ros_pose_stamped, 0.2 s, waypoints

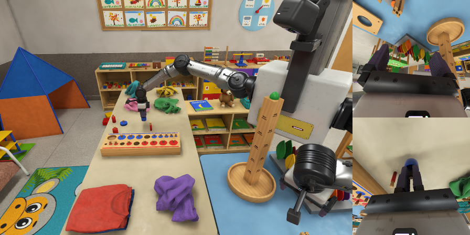R 197 -820 85, 0 0 -100, -70 -71 0, 11. L 381 161 287, -40 7 -91, -18 -98 0, 94. Base. Camera 885 141 754, -63 -59 -51, -69 73 0
right_pose: {position: {x: 0.1972, y: -0.8203, z: 0.0852}, orientation: {x: 0.925, y: -0.380, z: -0.001, w: 0.002}}
right_gripper: {position: 0.0106}
left_pose: {position: {x: 0.3809, y: 0.1614, z: 0.2871}, orientation: {x: -0.975, y: 0.087, z: 0.206, w: 0.016}}
left_gripper: {position: 0.0940}
base: {forward: 0.0000, left: 0.0000, turn_left: 0.000}

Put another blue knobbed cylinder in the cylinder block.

right_pose: {position: {x: 0.2231, y: -0.7809, z: 0.1091}, orientation: {x: 0.925, y: -0.380, z: -0.001, w: 0.001}}
right_gripper: {position: 0.0000}
left_pose: {position: {x: 0.3811, y: 0.1617, z: 0.2872}, orientation: {x: -0.975, y: 0.087, z: 0.206, w: 0.017}}
base: {forward: 0.0001, left: -0.0001, turn_left: 0.000}
